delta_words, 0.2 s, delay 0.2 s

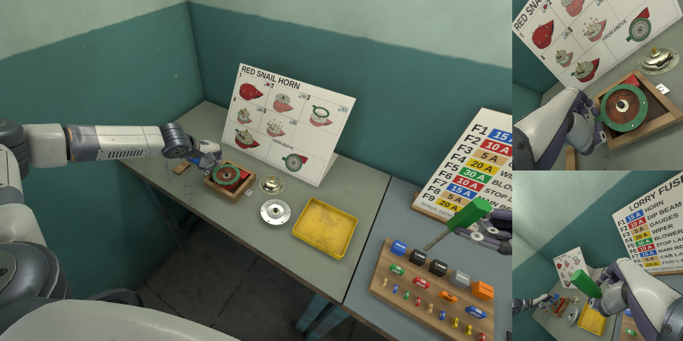R 374 385 219, -83 31 46, 48 0 88, 12, tips 15 28 124, 15 63 125, 7 45 63, -10 43 56, -22 42 51. L -145 600 548, 0 100 0, -52 0 -86, 3, tips 18 -33 106, 18 -59 108, 6 -44 67, -10 -41 59, -22 -41 54. Base. Head 24 48. Camera 646, 0 74 67, 100 0 0

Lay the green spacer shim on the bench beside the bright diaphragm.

R right 0 close 12t501512497i502488497r500500500l500500500 L up 18 near 1 ccw 1 close 3t500498498i501505498m500500500r500500500l501500500 B500500500 E499500
